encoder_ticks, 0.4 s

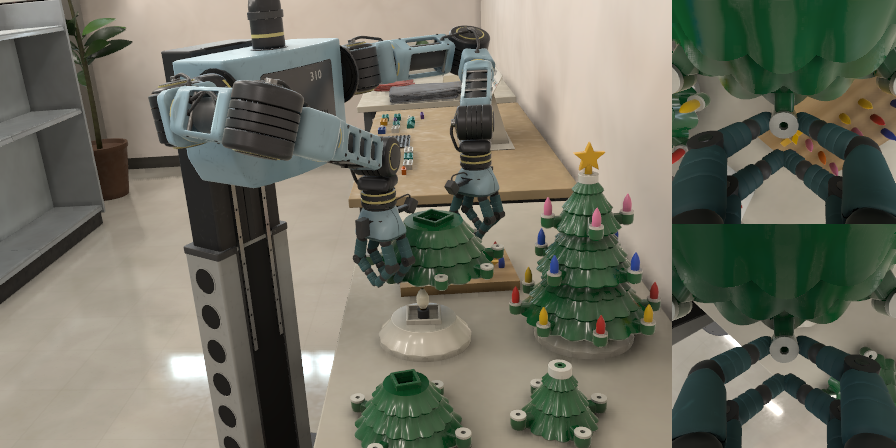R joints 97 24 -116 125 -98 68 -70, 308 -47 907, 0 0 -100, 99 -16 0, 14, tips 19 -15 130, 19 15 130, -19 5 126, -19 -5 126. L joints 97 67 -118 131 -103 72 -123, 351 226 908, 0 0 -100, -99 15 0, 14, tips 19 15 129, 19 -15 130, -19 -5 126, -19 4 127. Torso joints 739. Base. Camera 951 -949 1406, -60 73 -33, 79 61 -9
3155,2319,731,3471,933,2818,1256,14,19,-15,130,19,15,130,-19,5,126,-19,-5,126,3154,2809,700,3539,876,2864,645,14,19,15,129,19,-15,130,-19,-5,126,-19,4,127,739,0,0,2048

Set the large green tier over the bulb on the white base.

3155,2313,735,3467,937,2820,1256,0,19,10,117,19,-24,102,-19,-21,107,-19,21,107,3154,2818,700,3538,877,2861,636,0,19,-13,114,19,28,98,-19,25,102,-19,-27,102,739,0,-41,1992
